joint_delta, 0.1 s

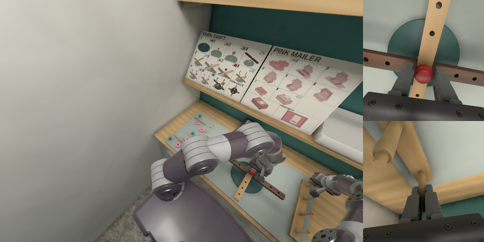R joints 16 58 18 60 12 18 -17, 648 -347 79, 43 -6 -90, 16 99 1, 13. L joints -33 43 27 70 0 40 36, 456 -71 92, 1 0 -100, -3 100 0, 41. Torso joints 800. Base. Camera 0 52 813, 47 46 -75, 70 -72 0

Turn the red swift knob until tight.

R500500500500500500500487 L500503498496499505781500 B500500500
